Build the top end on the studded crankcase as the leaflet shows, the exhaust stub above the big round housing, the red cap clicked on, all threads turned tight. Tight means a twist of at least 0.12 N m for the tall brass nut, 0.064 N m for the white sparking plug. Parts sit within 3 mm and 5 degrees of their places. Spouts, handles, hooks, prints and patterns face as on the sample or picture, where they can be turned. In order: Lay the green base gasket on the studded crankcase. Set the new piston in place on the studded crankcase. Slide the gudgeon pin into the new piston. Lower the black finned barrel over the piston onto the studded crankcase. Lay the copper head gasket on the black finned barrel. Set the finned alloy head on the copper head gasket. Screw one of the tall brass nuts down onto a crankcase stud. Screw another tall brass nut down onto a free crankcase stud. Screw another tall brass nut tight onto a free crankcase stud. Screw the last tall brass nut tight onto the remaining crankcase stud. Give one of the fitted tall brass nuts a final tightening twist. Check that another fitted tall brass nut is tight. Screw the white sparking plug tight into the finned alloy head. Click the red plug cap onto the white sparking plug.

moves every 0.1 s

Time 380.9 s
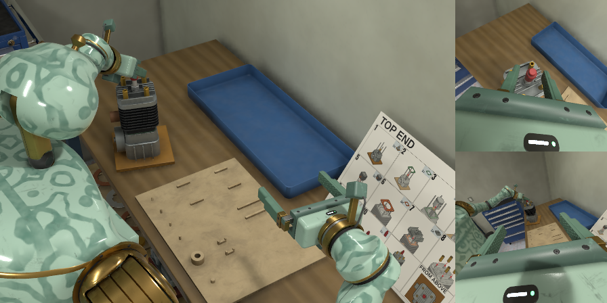C540 R531682445457507590590509542110e526720345 L447714587533565569591499458045e359694540

L497490495501500499500
L494480489
L493476486
L493477485
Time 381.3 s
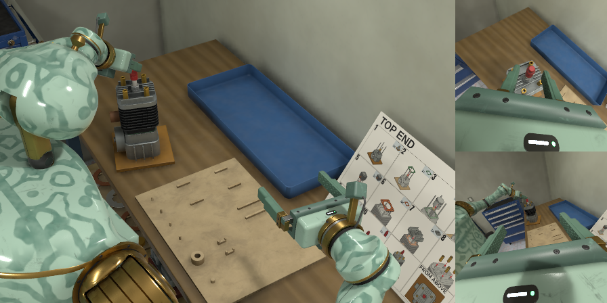C540 R531682445457507590590509542110e526720345 L445706583533564569591499458045e357688539

L493478486
L494480487
L496487491
hold
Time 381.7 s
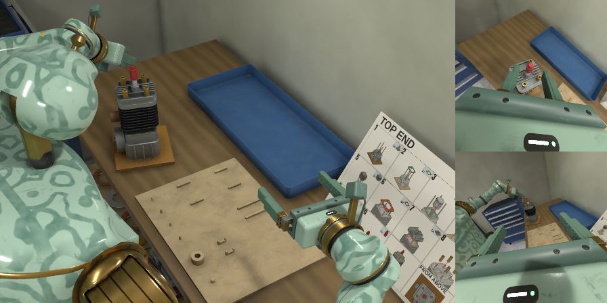C540 R531682445457507590590509542110e526720345 L443700578533564569591499458045e354680539

hold
hold
hold
hold
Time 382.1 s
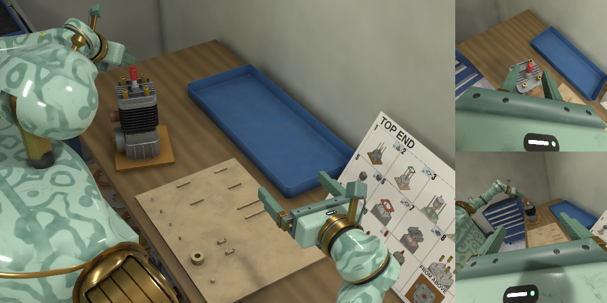C540 R531682445457507590590509542110e526720345 L443700578533564569591499458045e354679539

hold
hold
hold
hold
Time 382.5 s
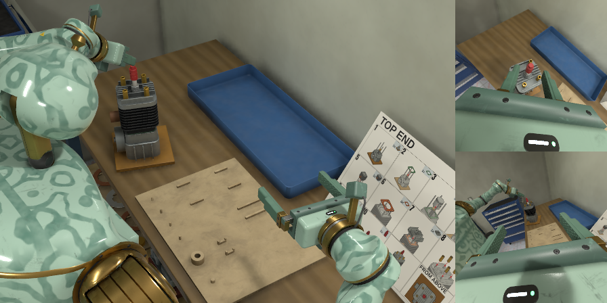C540 R531682445457507590590509542110e526720344 L443700578533564569591499458045e354679539

done
